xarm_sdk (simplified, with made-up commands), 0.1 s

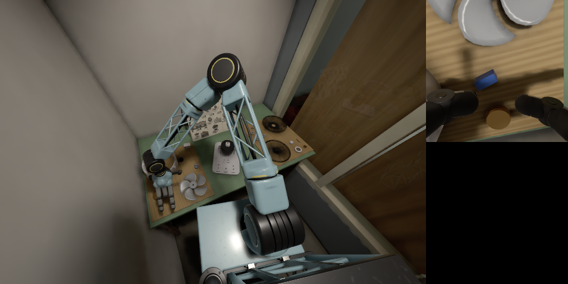R 368 399 874, -5 0 -100, -100 -1 5, 39, tips 0 -32 158, 30 125 156, 0 30 160, -30 125 156. Base. Camera 15 191 1700, 61 -10 -78, -16 -99 0
arm.set_servo_cartesian([368.5, 399.0, 874.2, 177.1, 0.1, -89.3])
arm.set_gripper_position(216)
arm.move_thumb(0.0, -32.2, 157.7)
arm.move_index(30.3, 125.0, 156.5)
arm.move_middle(0.0, 29.9, 160.2)
arm.move_ring(-30.3, 125.0, 156.5)
base.move(0.0, 0.0, 0.0)

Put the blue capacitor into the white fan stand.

arm.set_servo_cartesian([375.5, 403.9, 873.0, 177.6, -0.1, -70.8])
arm.set_gripper_position(219)
arm.move_thumb(0.0, -32.0, 158.3)
arm.move_index(30.3, 125.1, 156.4)
arm.move_middle(0.0, 29.8, 160.3)
arm.move_ring(-30.3, 125.1, 156.4)
base.move(0.2, 0.0, 0.0)
